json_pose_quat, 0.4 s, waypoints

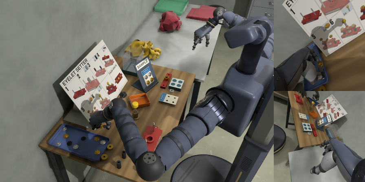R 441 -375 152, 0 0 -100, 43 90 0, 57, tips 15 -3 125, 15 96 125, 6 43 74, -10 40 66, -22 39 59. L 483 442 67, 0 0 -100, -93 -36 0, 10, tips 18 -29 106, 18 -64 108, 6 -44 67, -10 -41 60, -22 -40 55. Base. Camera -163 919 1004, 49 -56 -67, -75 -66 0
{"right": {"position": [0.441, -0.375, 0.152], "rotation": [0.002, 0.223, 0.975, 0.000], "gripper": 0.057, "thumb": [0.015, -0.003, 0.125], "index": [0.015, 0.096, 0.125], "middle": [0.006, 0.043, 0.074], "ring": [-0.010, 0.040, 0.066], "little": [-0.022, 0.039, 0.059]}, "left": {"position": [0.483, 0.442, 0.067], "rotation": [0.001, -0.823, 0.567, -0.001], "gripper": 0.010, "thumb": [0.018, -0.029, 0.106], "index": [0.018, -0.064, 0.108], "middle": [0.006, -0.044, 0.067], "ring": [-0.010, -0.041, 0.060], "little": [-0.022, -0.040, 0.055]}, "base": [0.000, 0.000, 0.000]}

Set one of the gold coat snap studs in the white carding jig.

{"right": {"position": [0.442, -0.375, 0.152], "rotation": [0.003, 0.224, 0.975, 0.000], "gripper": 0.058, "index": [0.016, 0.096, 0.126], "ring": [-0.010, 0.040, 0.065], "little": [-0.021, 0.039, 0.059]}, "left": {"position": [0.484, 0.350, 0.097], "rotation": [-0.001, -0.763, 0.647, 0.000], "gripper": 0.007, "thumb": [0.018, -0.030, 0.105], "index": [0.019, -0.061, 0.106], "middle": [0.006, -0.043, 0.068], "ring": [-0.010, -0.040, 0.060], "little": [-0.021, -0.040, 0.054]}, "base": [0.000, 0.000, 0.001]}
